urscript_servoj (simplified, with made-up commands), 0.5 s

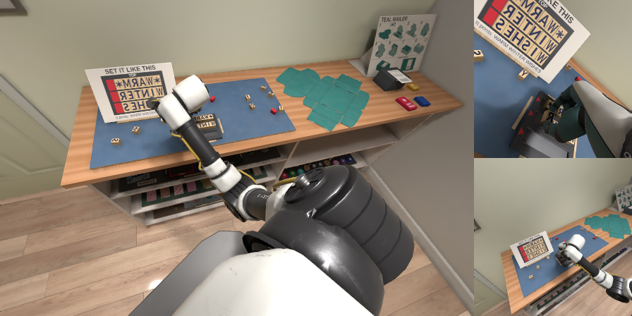R joints 27 9 108 -8 -96 25, 528 -324 62, 0 0 -100, 87 -48 0, 9, tips 15 29 124, 15 62 126, 7 45 63, -10 43 56, -22 42 51. Torso joints 267. Base. Head -47 52. Camera 91 -58 567, 34 -45 -83, -73 -68 7
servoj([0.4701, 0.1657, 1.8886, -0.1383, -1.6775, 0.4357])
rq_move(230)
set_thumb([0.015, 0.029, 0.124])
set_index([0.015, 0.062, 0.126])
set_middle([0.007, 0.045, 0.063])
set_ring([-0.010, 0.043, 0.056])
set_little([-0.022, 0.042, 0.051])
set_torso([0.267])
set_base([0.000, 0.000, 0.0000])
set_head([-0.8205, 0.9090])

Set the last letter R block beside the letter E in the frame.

servoj([0.4747, 0.1542, 1.8773, -0.1594, -1.6810, 0.4419])
rq_move(255)
set_thumb([0.017, 0.047, 0.119])
set_index([0.018, 0.044, 0.120])
set_little([-0.021, 0.041, 0.051])
set_base([0.000, 0.000, 0.0003])
